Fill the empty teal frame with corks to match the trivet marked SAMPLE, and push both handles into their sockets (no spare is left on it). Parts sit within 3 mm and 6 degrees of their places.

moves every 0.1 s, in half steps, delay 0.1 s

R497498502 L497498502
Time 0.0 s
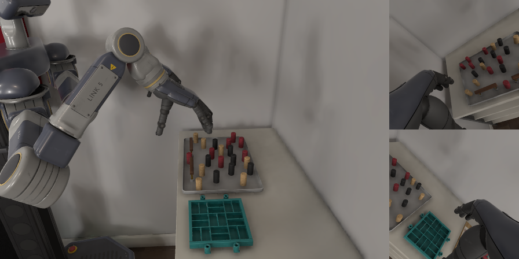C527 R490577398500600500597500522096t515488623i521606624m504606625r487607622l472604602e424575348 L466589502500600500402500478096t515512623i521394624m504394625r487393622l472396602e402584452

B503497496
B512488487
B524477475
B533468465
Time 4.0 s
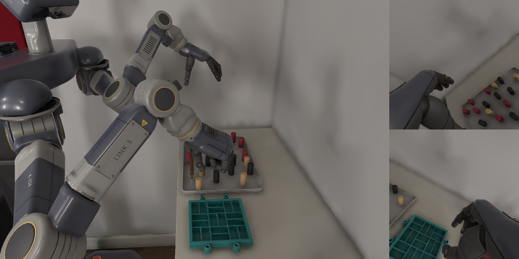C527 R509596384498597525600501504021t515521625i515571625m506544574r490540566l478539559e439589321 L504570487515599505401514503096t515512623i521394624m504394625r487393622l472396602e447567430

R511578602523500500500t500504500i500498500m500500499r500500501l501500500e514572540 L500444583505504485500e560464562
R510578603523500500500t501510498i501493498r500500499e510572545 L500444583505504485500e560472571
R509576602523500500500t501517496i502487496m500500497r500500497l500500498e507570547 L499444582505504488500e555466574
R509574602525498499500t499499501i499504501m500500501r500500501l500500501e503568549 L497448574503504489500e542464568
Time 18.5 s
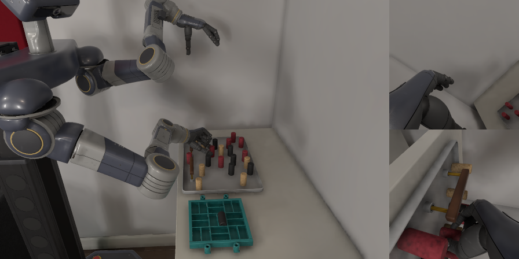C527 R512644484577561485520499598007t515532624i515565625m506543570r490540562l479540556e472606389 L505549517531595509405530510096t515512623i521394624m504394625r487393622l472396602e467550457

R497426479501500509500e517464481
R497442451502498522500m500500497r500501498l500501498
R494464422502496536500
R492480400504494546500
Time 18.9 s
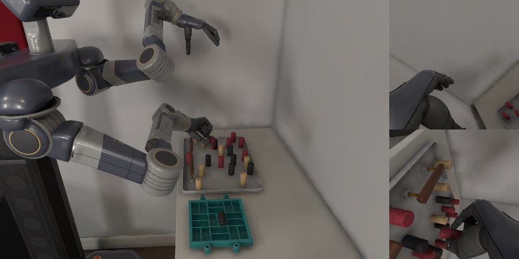C527 R511631474567573486518502598007t515532624i515565625m506543566r490541559l478541553e476598378 L505549517531595509405530510096t515512623i521394624m504394625r487393622l472396602e467550457

R491492389504492551500m500501498r500501498l500501499e481484388
R491496387504494554500
R491496387504494554500
R492496388504494554500
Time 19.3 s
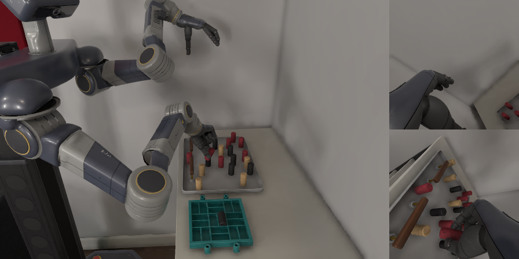C527 R508631453539592491513504599007t515532624i515565625m506544564r490542557l478542552e472596360 L505549517531595509405530510096t515512623i521394624m504394625r487393622l472396602e467550457

R492498388505494555500
R492498388505494555500
R492500388504492554500e477498465
R492500388504492554500
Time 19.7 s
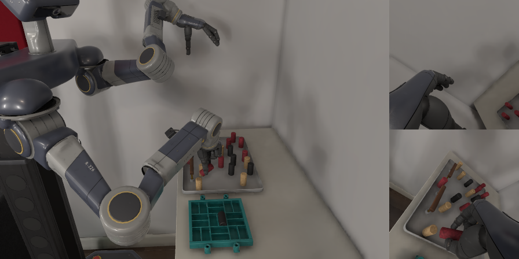C527 R505631429500600495506505600007t515532624i515565625m506544564r490542557l478542552e464597346 L505549517531595509405530510096t515512623i521394624m504394625r487393622l472396602e467550457

R492502388505494555500
R492514388505494555500
R493526393503494552500e505498504
R493538409500494544500e509498511
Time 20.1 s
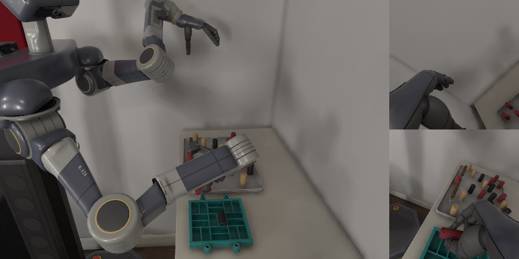C527 R502633402457590498498501600007t515532624i515565625m506544564r490542557l478542552e460597341 L505549517531595509405530510096t515512623i521394624m504394625r487393622l472396602e467550457

R493546432501496534500e512504516 L497500502
R494544462500496521500
R496530486498498508500t499506498
R496514498
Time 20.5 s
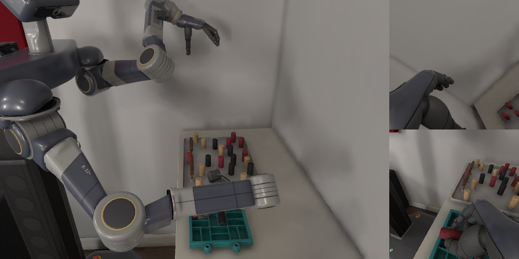C527 R501641392443582498496499600007t515532624i515565625m506544564r490542557l478542552e461599343 L505549517531595509405530510096t515512623i521394624m504394625r487393622l472396602e467550457

hold
R497500499
hold
R498500501500502500500
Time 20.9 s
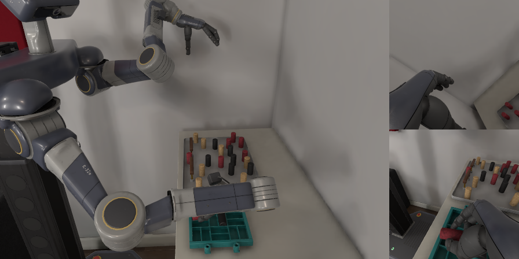C527 R501642392443582497496500600007t514532624i515565625m506544564r490542557l478542552e462599344 L505549517531595509405530510096t515512623i521394624m504394625r487393622l472396602e467550457

R498500497501512502500
R497502490502520503500
R496510493501516502500
R497516499t501505499i501495499
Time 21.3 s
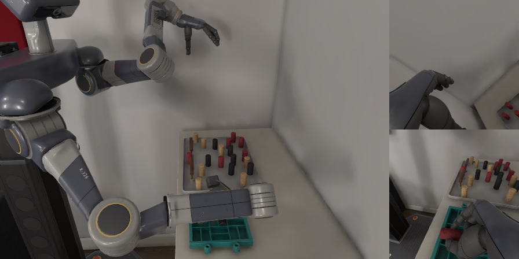C527 R501643391442581504506499600007t514532624i515565625m506544564r490542557l478542552e458601342 L505549517531595509405530510096t515512623i521394624m504394625r487393622l472396602e467550457

R498516501t500502500i500498500
R498514501t500499500i500501500
R497508502t500498500i500502500
R497502502t500497500i500503500
